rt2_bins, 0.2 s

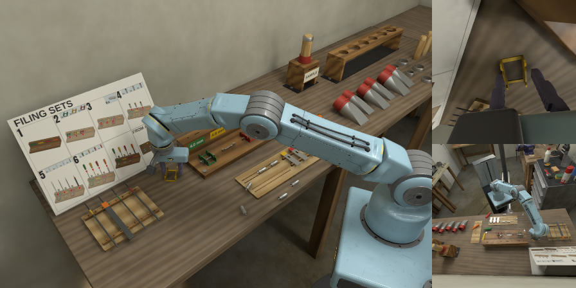R 745 63 25, 0 0 -100, -94 -33 0, 43. Camera 260 765 819, 31 -71 -63, -92 -39 -1

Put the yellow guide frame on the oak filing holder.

0 128 128 128 128 128 128 246
